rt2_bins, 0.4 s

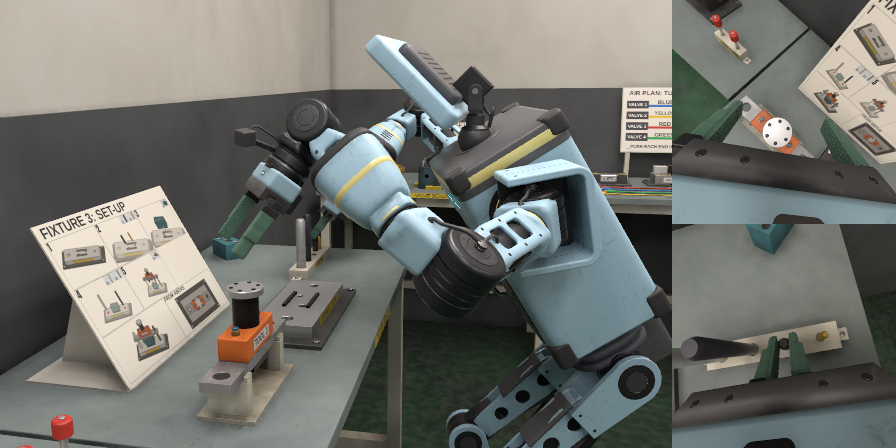R 491 -347 80, 56 -12 -82, -19 -98 1, 15. L 578 424 254, 59 20 -78, 33 -94 1, 110. Base. Camera 411 1386 490, 1 -98 -22, -100 -1 -1

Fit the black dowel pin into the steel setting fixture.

0 100 120 152 144 134 152 238 128 128 128 128 128 128 0 128 128 128
